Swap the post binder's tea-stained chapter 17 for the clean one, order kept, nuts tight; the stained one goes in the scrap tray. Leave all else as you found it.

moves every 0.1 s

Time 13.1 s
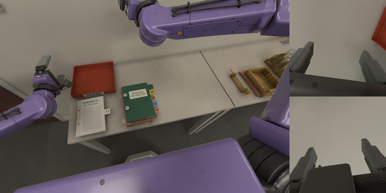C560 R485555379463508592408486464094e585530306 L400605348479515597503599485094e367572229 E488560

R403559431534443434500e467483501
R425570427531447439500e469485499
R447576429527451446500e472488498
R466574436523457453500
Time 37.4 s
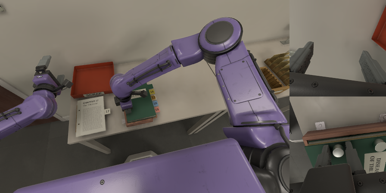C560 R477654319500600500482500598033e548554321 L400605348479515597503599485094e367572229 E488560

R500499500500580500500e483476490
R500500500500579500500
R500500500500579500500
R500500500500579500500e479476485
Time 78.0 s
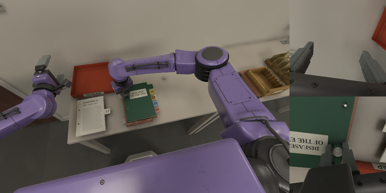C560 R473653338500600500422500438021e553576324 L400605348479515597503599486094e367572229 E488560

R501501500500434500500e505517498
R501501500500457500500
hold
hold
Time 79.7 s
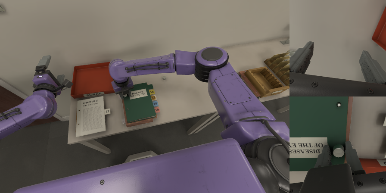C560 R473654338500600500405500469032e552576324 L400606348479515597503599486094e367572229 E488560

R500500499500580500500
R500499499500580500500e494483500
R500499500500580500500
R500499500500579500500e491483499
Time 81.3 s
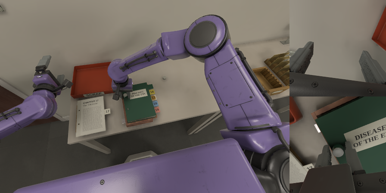C560 R473654338500600500600500491032e537549318 L400605348479515597503599486094e367572229 E488560

R500500500500580500500e480482486
R500500500500575500500
R500500501500555500500
R500499501500531500468
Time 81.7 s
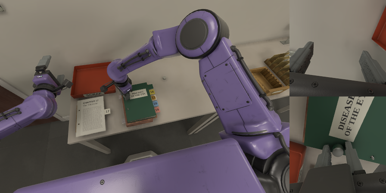C560 R473654338500600500561500421032e531544313 L400605348479515597503599486094e367572229 E488560

hold
hold
hold
R501500500500496500500
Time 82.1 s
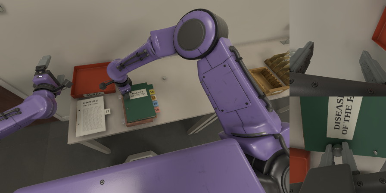C560 R473654338500600500552500415020e530543312 L400605348479515597503599485094e367572229 E488560

R501500499500475500500
R501500499500451500500e516511511
R501500499500432500500
R501500500500424500500e524520516
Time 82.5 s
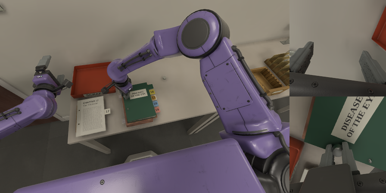C560 R473654338500600500575500434020e534546315 L400605348479515597503599485094e367572229 E488560

R501500500500421500500
R500500500500420500500e522523514
R500500500500420500500
R500500500500420500500e518524511
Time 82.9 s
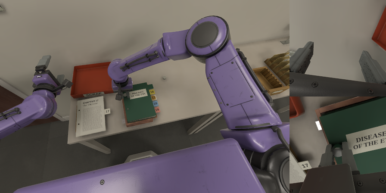C560 R473654338500600500599500516020e540552319 L400605348479515597503599486094e367572229 E488560

R500500501500421500500
R500500501500421500500e517524508
R500500500500421500500
R500500500500420500500
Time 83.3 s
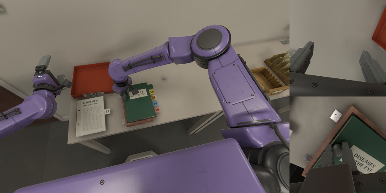C560 R473654338500600500551500586020e545560322 L400605348479515597503599486094e367572229 E488560

R500500500500420500500e512520504
R500500500500420500500
R500500500500420500500e511522503
R500500500500420500500
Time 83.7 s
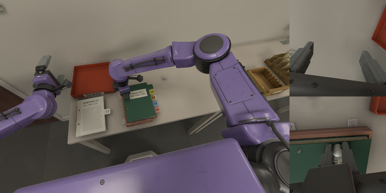C560 R473654338500600500465500594020e549566323 L400605348479515597503599485094e367572229 E488560

R500500499500420500500e509522501
R500500499500420500500
R501500499500420500500e508521500
R501500499500420500500 Le500500500
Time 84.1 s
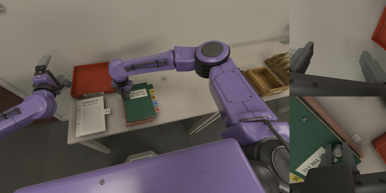C560 R473654338500600500402500521020e551572324 L400605348479515597503599485094e367572229 E488560

R501500500500421500500
R500501500500421500500
R501500500500420500500e503514499
R501500500500424500500
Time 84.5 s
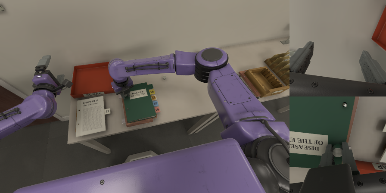C560 R473654338500600500415500447020e553577323 L400605348479515597503599485094e367572229 E488560

R501500500500445500500
R501498500500469500500
R501496500
R501493500
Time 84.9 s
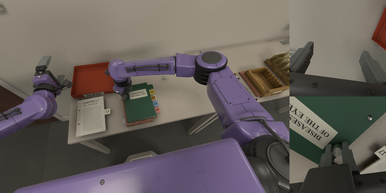C560 R473654338500600500460500408020e554580323 L400606348479515597503599486094e367572229 E488560

R501491500
R500490500
R500492500e502500500
Re501501500
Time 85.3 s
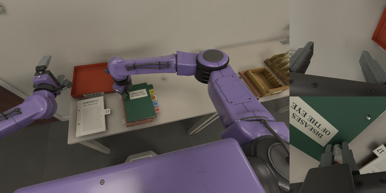C560 R473651338500600500460500408020e554578324 L400606348479515597503599486094e367572229 E488560

hold
hold
hold
R503498501500507500500
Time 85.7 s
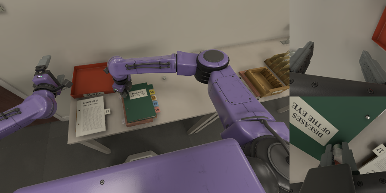C560 R473650338500600500460500408020e554579323 L400605348479515597503599485094e367572229 E488560

R506495504500516500500
R514492511500533500500e511488502
R522490518500548500500e517485502
R532491526500559500500e525485501
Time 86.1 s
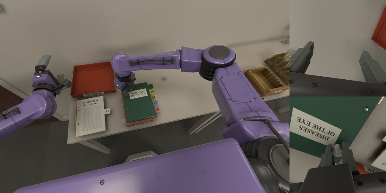C560 R478647342500600500429500429020e557575324 L400605348479515597503599485094e367572229 E488560

R540494533500565500500e529485500
R545498537500567500500e530485499
R547500540500568500500e528488498
R548501542500569499500e526488496
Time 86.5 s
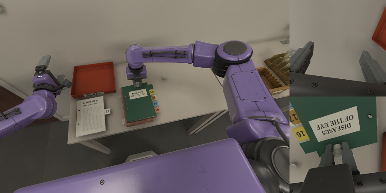C560 R489647352500600500401500486020e566571324 L400605348479515597503599486094e366572229 E488560

R550501543500569499500e523492497
R550501543500569499500
R549503542500569500500
R544508538500569500500e511496498
